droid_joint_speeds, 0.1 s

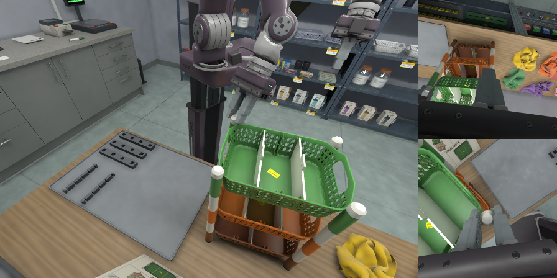R joints 9 0 27 124 -49 36 -52, 320 -330 384, -1 -44 -90, -100 6 -1, 23. L joints -19 1 24 99 23 44 -64, 416 -2 480, 13 -34 -93, 93 37 -1, 0. Torso joints 920. Base. Camera 567 -671 680, -52 51 -68, 67 74 5

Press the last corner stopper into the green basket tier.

[0.01, 0.05, 0.07, -0.04, -0.10, -0.06, 0.11, 0.98, 0.00, 0.02, 0.00, -0.02, -0.01, 0.01, 0.01, 1.00, -0.001, 0.000, 0.000, 0.00]
